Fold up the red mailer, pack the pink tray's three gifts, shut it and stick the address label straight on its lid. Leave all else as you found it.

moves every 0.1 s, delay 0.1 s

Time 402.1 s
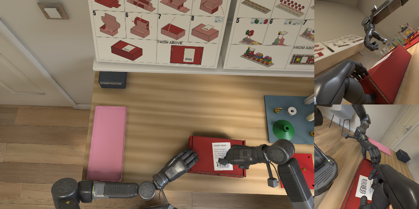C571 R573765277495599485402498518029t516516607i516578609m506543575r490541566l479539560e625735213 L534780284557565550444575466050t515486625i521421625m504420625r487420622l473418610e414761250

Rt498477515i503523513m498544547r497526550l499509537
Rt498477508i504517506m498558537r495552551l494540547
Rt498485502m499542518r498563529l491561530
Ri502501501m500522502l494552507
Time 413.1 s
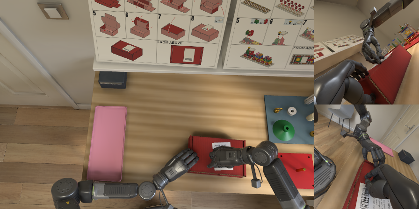C571 R562772277495599485402498518000t518564614i521587629m504545622r487569621l472574609e622740215 L534780284557565550444576466050t515486624i521421625m504421625r487420622l473418610e414761249

R502495499t500500499i500500499m500502500
Rt497476509i501515497m500508503r500498500l500498500 Lm500503499
Ri501510497r500492500l500492500
Ri500501498r500490500l500489500
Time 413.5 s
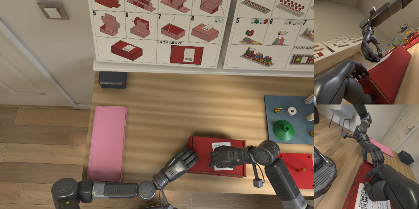C571 R563771277495599485402498517013t516548620i521595627m504557624r487570622l472573609e622739216 L534780284557565550444576466050t515486624i521421625m504421625r487420622l473418610e414761249

Ri500493499r500495500l501495500
R500500499i500491499r500496500l501496500
R500501499i500490499
R500504499i500489500l500498500
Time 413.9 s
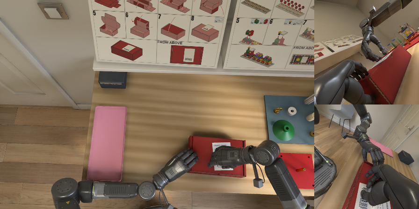C571 R563771277495599485402498518025t515534624i521587625m504561625r487562622l473564609e622739215 L534780284557565550444576466050t515486624i521421625m504420625r487420622l473418610e414761250

R500507499i500487500
R500506499i500488500e501500500 Lt503498501
Ri500488500 Li501504500
Ri500488500 Lm500504500
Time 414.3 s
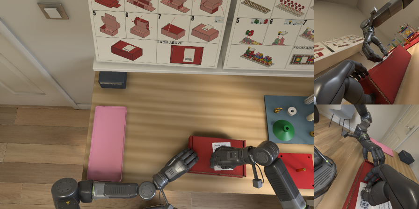C571 R563772277495599485402498517017t514534624i521572625m505560625r487561621l473563609e622739215 L534780284557565550444576466050t515486625i521421625m504420625r487420622l473418610e414761250

Rt501502499i500496500
Rt502513496i500497498m500497499 Lt502498500i500504500
R501502502t503521492i500494497m500495498
R500503507t502518493 Lt502498499
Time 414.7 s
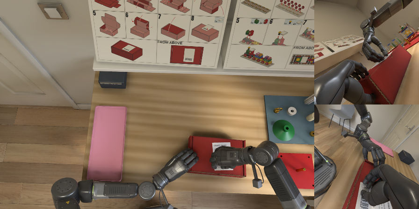C571 R563772277495599485402498517006t516541622i521564624m505559624r487560621l473563609e622739215 L534779284557565550444576466050t515486625i521421626m504421625r487420622l473418610e414761250

R500503512t501509496
R500503515t500499500i499500500m500500501
R500503517t499491504i500504501m500502501
R500503518t499487505i500506502m500504502 Li499504500
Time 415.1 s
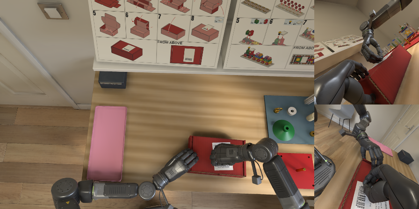C571 R563773281495599486402498517000t517550618i521561623m505555623r488558620l473563609e620739218 L534779284557565550444576466050t515486624i521421626m504421625r487420622l473418610e414761250

R500503518t499491504i500504502m500504502
R500503517t499490503i500496501m499505502
R500503517m499506503r499504502 Li500504499m501503499
R500503518m499507503r499505502
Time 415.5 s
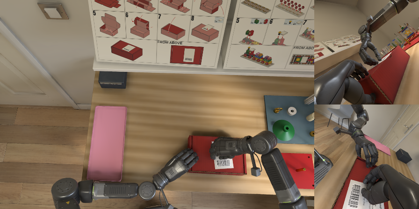C571 R563773287495599486402498517007t516539623i521565625m505556623r488558620l473563609e616738223 L534780284557565550444576466049t516485624i520420626m504421626r487420622l473418610e414761250

R504503515t499496501m499507503r499505502 Lt500499500
R510504509r500505502
R515504503t499497500m500506503r500505502 Lt500500501
R518505500t499499500m500505503
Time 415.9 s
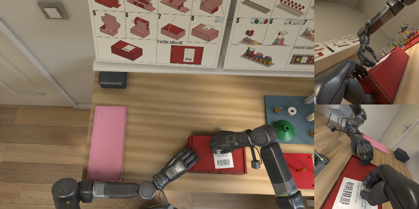C571 R564772293495599486402497517012t515533625i521561625m504560624r487561621l473563609e613737227 L534780284557565550444576466049t516485624i521420625m504420625r487419622l473418610e414761250

R517506496t500500499 Lt499500500i501504500
R512506491t500501500m500499502r500499500 Lt499500500
R507507485m500496501r500497499
R504507482m500495500e512502487 Lt500501500
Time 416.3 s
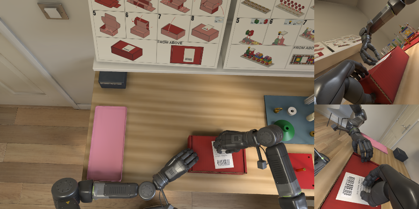C571 R569772292494599486402497517016t515533624i521561625m504566626r488564623l473563609e615737225 L534780284557565550444576466049t515485625i521420625m505420625r487420622l473418610e414761250

R503507481m500497500
R502506481m500498501
R501505481r500499500 Li500504500m499503500
R500505481
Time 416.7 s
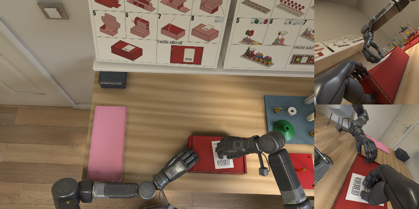C571 R569772286495599486402497518011t515533625i521561625m504558624r488561622l473563609e620737219 L534780284557565550444576466050t515486625i521421625m505421625r487420622l473418610e414761250

R500504481m500504502
R500504481m500505503
R501504482m500506503 Li500503500
R501503482m500506503
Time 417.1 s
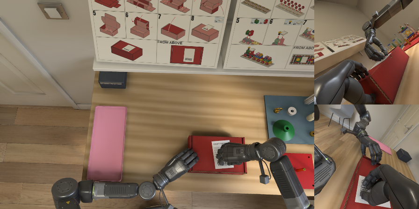C571 R569772280495599486402498518011t515533625i521561625m504557624r488560621l473563609e623738215 L534779284557565550444576466049t515486625i521421625m504421625r487420622l473418610e414761250

R504503485m500506503
R510503490m500506503
R515504496m500506502 Lm500502500
R518504498 Li500503499
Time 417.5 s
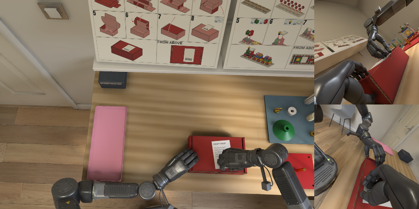C571 R571772275495599486402497517014t515533625i521561625m504563626r488561622l473563609e626738211 L534780284557565550444576466050t515486625i521421626m504421625r487420622l473418610e414761250

R516505502m500500501
R510505508m500497500
R504505513m499496500
R501505516m499496500
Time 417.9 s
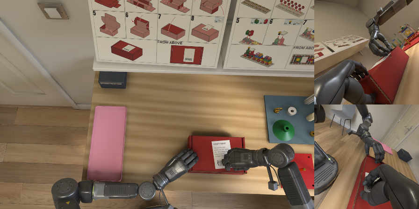C571 R576772276494599486402497517015t515533624i521561625m505565626r488561622l473563609e626738211 L534780284557565550444576466050t515486625i521421625m504421625r487420622l473418610e414761250

R500504516
R500504516 Li500503500m501502500
R500504516
R500504517r500502500
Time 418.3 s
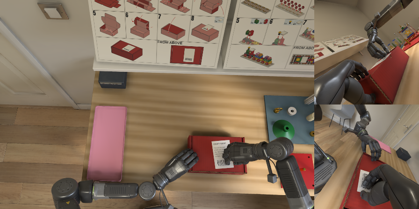C571 R576772283495599485402497517011t515533624i521561625m504557624r488559621l473563609e621738217 L534780284557565550444576466050t515486625i521421625m504421625r487420622l473418610e414761250

R500504516m499505502
R500504516m499506503 Li500503501
R500504516m499507503r499502501e490494514
R500504517m500508504
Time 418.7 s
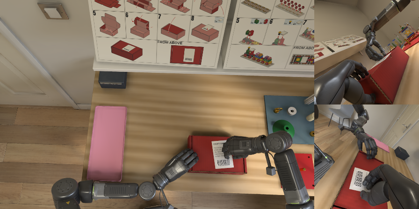C571 R576772289495599485402497517010t515533624i521561625m504556624r488560621l473563609e618736222 L534780284557565550444576466050t515486625i521421626m504421625r487420622l473418610e414761250

R501504513m500509504r499502502
R500504508m500509504
Rm499509504r500503502
R500505501m499509504 Li500503499
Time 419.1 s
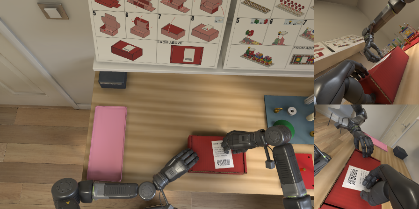C571 R576772293495599486402498517011t515533625i521561625m504558624r487560621l473563609e616735225 L534780284557565550444576466050t515486625i521421626m504421626r487420622l473418610e414761250

Rm499509504
R500504500t500497500i500503500m499512503r499507501l500503500 L500501500
R500496502499498499500t500492500i500508500m500519503r500509500l500508500 L497497500
R501485503499496499500t500498500i500502500m500515503r499508501l500502500 L494491500m500502500
R506473500499498500500t500494500i500505500m500516502r500509500l500505500 L492482501500498500500
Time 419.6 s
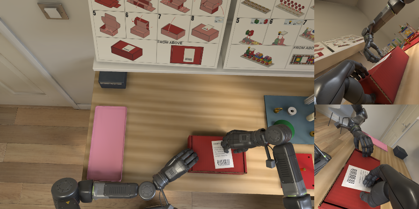C571 R576771294496599485401498516024t515529625i521565625m504570627r487566622l472568609e615734225 L534779284557565550444575465049t515486625i521422625m504422625r487420622l473418610e414761250

R514464493500502501500t500491500i500509500m500506499r500509500l500509500 L491473501500496500500t500502500i500498500m499497500r500498500l500498500
R527464485501508502500t500485500i500515500m500506498r501512499l500513500 L485468500500496500500t500508500i500490500m500490500r500493500l500492499
R536469480502511502500t500484500i500516500m500506498r500512499l501513500 L478466502t500510500i500488500m500489500r500491500l500491499
R542475477502514503500 L469468503m500492500
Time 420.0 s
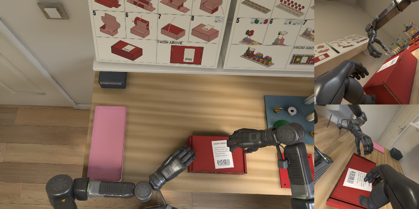C571 R583759291494599486402497521046t515518625i521577625m504580626r488578622l472578610e618730224 L529769285555566552446575463058t515490625i521417625m504416625r487415622l473413609e411755252

R542478475501515503500l500505500e530493461 L466472504i500496500
R543481474501517503500l500503500 L474482502
R540482475501516502500
R527489484501511502500
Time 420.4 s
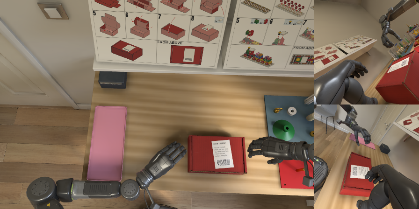C571 R601750280487599491410492543060t515509625i521584625m504584625r487584621l473586610e632727204 L518760286555566552446575463070t515496625i521411625m504411625r487410622l473408608e399744249

R512495493
hold
hold
hold
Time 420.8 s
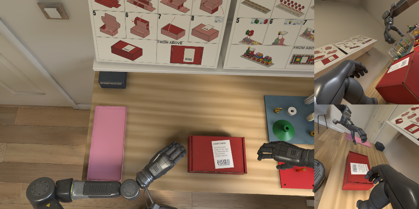C571 R604749279485599492412491546060t515509625i521584625m504584625r487584621l473587610e634727202 L518760286555566552446575463070t515496625i521411625m504411625r487410622l473408608e400745249

hold
hold
R499499499
L499500499
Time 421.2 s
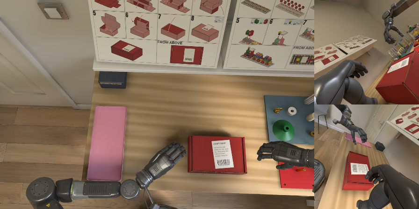C571 R604749279486599492412491546060t515509625i521584625m504584625r487584621l473587610e634727202 L519760286555566552446575463070t515496625i521411625m504411625r487410622l473408608e400745249

hold
hold
hold
hold
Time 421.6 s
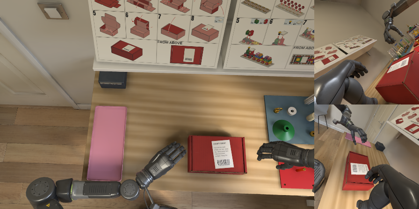C571 R604749279486599492412491546060t515509625i521584625m504584625r487584621l473587610e634727202 L518760286555566552446575463070t515496625i521411625m504411625r487410622l473408608e399745249

done
